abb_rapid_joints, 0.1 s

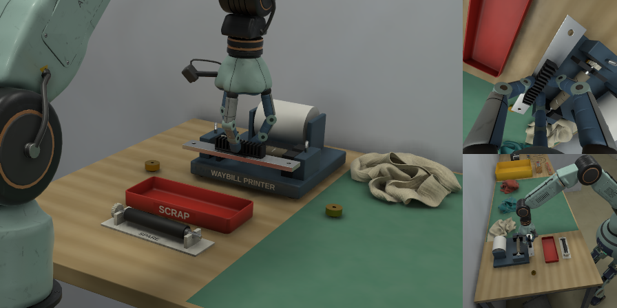R joints 20 31 85 4 56 -4, 504 -186 94, -2 0 -100, 95 -31 -1, 24, tips 0 -17 148, 18 12 147, -17 12 147. Torso joints 209. Base. Camera -737 -372 519, 93 15 -34, 17 -98 4
MoveAbsJ [19.7,30.8,84.8,3.8,55.8,-3.6], vmax, fine, tool0;
g_MoveTo 23.7;
Set_thumb [0.0,-17.2,148.5];
Set_index [17.7,11.8,147.1];
Set_middle [-17.4,11.8,146.7];
Set_torso [209.5];
Set_base [0.0,0.0,0.0];

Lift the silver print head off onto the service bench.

MoveAbsJ [19.6,31.1,90.9,4.1,49.5,-4.0], vmax, fine, tool0;
g_MoveTo 8.9;
Set_thumb [0.0,-5.3,143.2];
Set_index [15.3,4.4,144.8];
Set_middle [-14.0,5.3,144.7];
Set_base [-0.2,0.0,0.0];
